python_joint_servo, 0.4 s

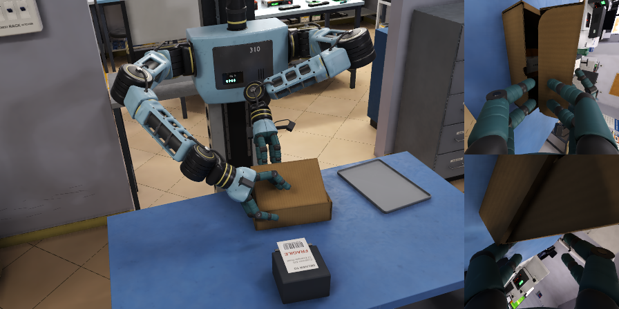R joints 100 30 -125 69 -6 42 52, 603 -52 816, 15 80 -58, -54 56 63, 66, tips 19 -41 131, 19 41 131, -19 41 131, -19 -41 131. L joints 102 13 -111 119 42 -82 -68, 473 -25 833, 77 -7 -64, 64 -5 77, 17, tips 19 16 131, 19 -17 132, -19 -17 131, -19 16 130. Torso joints 549. Base. Camera 1437 -310 1461, -85 16 -50, 22 97 -7
right.servo_j([1.740, 0.529, -2.187, 1.209, -0.108, 0.739, 0.912])
right.gripper.move(0.066)
right.move_thumb(0.019, -0.041, 0.131)
right.move_index(0.019, 0.041, 0.131)
right.move_middle(-0.019, 0.041, 0.131)
right.move_ring(-0.019, -0.041, 0.131)
left.servo_j([1.788, 0.227, -1.941, 2.076, 0.730, -1.438, -1.186])
left.gripper.move(0.017)
left.move_thumb(0.019, 0.016, 0.131)
left.move_index(0.019, -0.017, 0.132)
left.move_middle(-0.019, -0.017, 0.131)
left.move_ring(-0.019, 0.016, 0.130)
torso.move(0.549)
base.move(0.000, 0.000, 0.000)

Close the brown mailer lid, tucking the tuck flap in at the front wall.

right.servo_j([1.821, 0.486, -2.259, 1.266, -0.204, 0.687, 0.926])
right.move_middle(-0.019, 0.040, 0.131)
left.servo_j([1.745, 0.226, -1.947, 2.043, 0.776, -1.397, -1.215])
left.gripper.move(0.020)
left.move_thumb(0.019, 0.019, 0.132)
left.move_middle(-0.019, -0.018, 0.131)
left.move_ring(-0.019, 0.017, 0.131)
